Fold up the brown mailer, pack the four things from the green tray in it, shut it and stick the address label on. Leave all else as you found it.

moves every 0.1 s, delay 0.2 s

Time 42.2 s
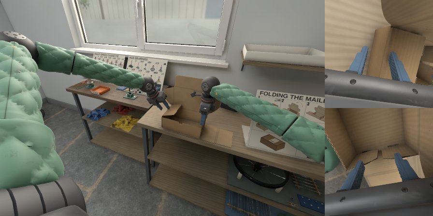C532 R563627408500600500546500589063e629584300 L512625438549584522583463458044e385524369

L506514495505500512490
L500516498507500516500
L498518500508500516480
L498518505508500515500
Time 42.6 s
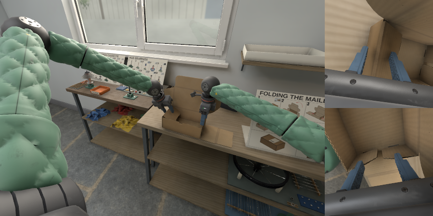C532 R563627408500600500546500589063e628584300 L516630436537588528587478456034e400512373

L499517509506500513500
L496513509506500512500
L493510506506500512500
L491508504507500513500
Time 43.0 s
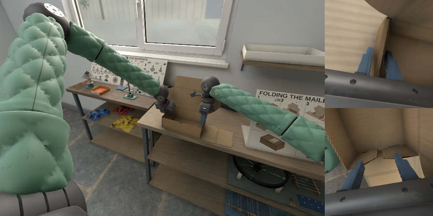C532 R562627408500600500546500589063e628584301 L515637439520591537589499454025e416505377

L492507503507500513500e527502509
L494507502e514512510
L495509501501499504500e502516509
L495509501e504517509
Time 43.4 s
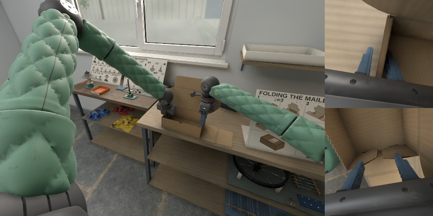C532 R562627409500600500546500589063e627584301 L513640440507589544587516454026e423505379

L496510501e508513508
L498510501501500501500e510510507
L497512501501500501493e510510507
L497511501e509509507
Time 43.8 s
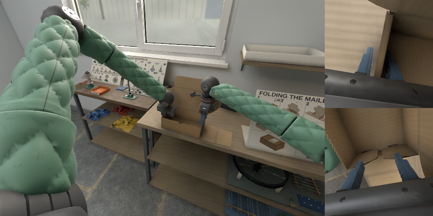C532 R562627409500600500546500589063e627584301 L513643440506590544588517455025e423508381

hold
hold
hold
hold
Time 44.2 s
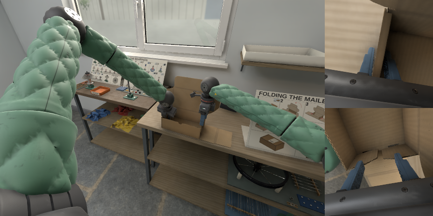C532 R562627409500600500546500589063e627584301 L513644440506590543587516454020e423508381

L496508502503499500507
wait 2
L495508503503500501500
L497508502
L498509501
L500510501
